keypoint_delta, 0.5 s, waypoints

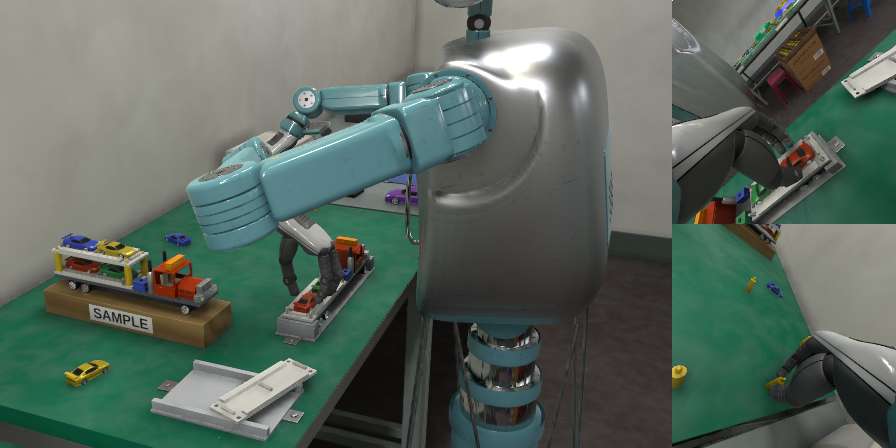R -146 556 1680, 0 100 0, -88 0 -48, 5, tips 15 32 125, 16 61 126, 6 43 74. L -41 529 1081, 0 100 0, -93 0 36, 31, tips 15 -23 124, 24 -69 126, 7 -69 125. Base. Camera 589, 0 36 93, 100 -1 0

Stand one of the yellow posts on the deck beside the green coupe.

R500500501495499497505500502t501509498i502490498m500499499 L457410528490499481506500521t500500500i500499500m500500500 B500500500
